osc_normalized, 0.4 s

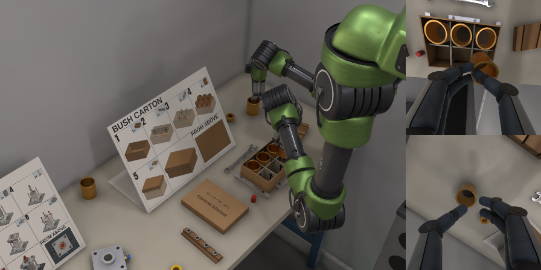R 615 -216 105, 4 -4 -100, -76 65 -6, 19, tips 0 -19 145, 12 18 147, -12 18 146. L 365 -50 136, 0 -4 -100, 3 -100 4, 0, tips 0 6 145, 12 -7 146, -12 -6 146. Base. Camera -241 997 1249, 50 -54 -68, -73 -69 2

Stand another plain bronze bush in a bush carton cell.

[-0.001, 0.002, 0.001, 0.000, 0.000, 0.000, 0.69, 0.000, 0.000, 0.000, 0.000, 0.000, 0.000, 0.000, 0.000, 0.000, -0.002, -0.002, 0.000, -0.008, -0.007, -0.005, 1.00, 0.000, 0.000, 0.000, 0.000, 0.000, 0.000, 0.000, 0.000, 0.000, 0.000, 0.000, 0.000]
